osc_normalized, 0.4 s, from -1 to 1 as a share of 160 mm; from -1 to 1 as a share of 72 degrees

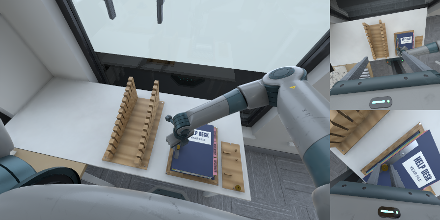R 411 2 81, 1 0 -100, 69 -72 0, 33. L 538 184 656, 0 0 -100, 0 -100 0, 128. Base. Head 12 54. Camera 128 16 818, 57 12 -82, 20 -98 0

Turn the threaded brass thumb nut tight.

[0.001, -0.003, 0.001, -0.001, 0.001, 0.003, 0.99, 0.000, 0.000, 0.000, 0.000, 0.000, 0.000, -1.00, 0.000, 0.000, 0.000, 0.000, 0.000]
